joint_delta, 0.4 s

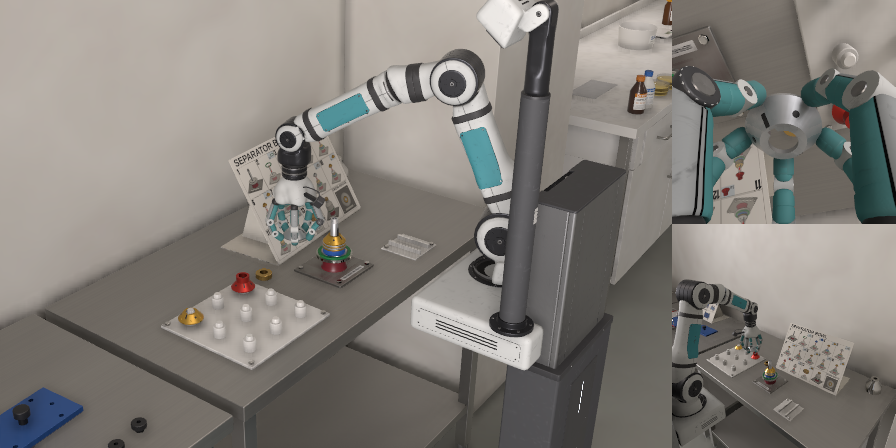R joints -17 15 106 1 59 -3, 534 151 1034, 0 1 -100, 94 35 0, 53, tips 0 -35 146, 33 -11 146, 20 28 146, -21 28 146, -33 -11 146. Torso joints 661. Base. Camera -699 1648 2007, 54 -72 -44, -80 -60 1

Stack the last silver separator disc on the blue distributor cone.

R613464533496505550486t500508497i485505495m492489495r508488495l514505495 B500500500
